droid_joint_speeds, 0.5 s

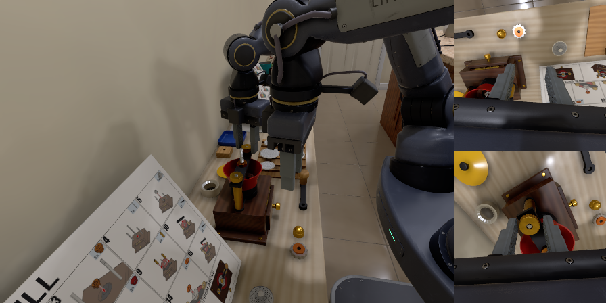R joints -41 45 -25 73 -2 73 137, 516 -21 974, 0 0 -100, -91 41 0, 35. L joints -1 12 20 100 -23 78 -163, 400 169 1032, 0 0 -100, 20 98 0, 42. Torso joints 460. Base. Camera 394 531 1285, 26 -83 -50, -96 -25 -9

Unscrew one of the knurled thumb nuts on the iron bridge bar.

[0.00, 0.00, 0.00, 0.00, 0.00, 0.01, 0.00, 0.85, 0.00, 0.00, 0.00, 0.00, 0.00, 0.00, 0.00, 0.62, 0.000, 0.000, 0.000, 0.000]
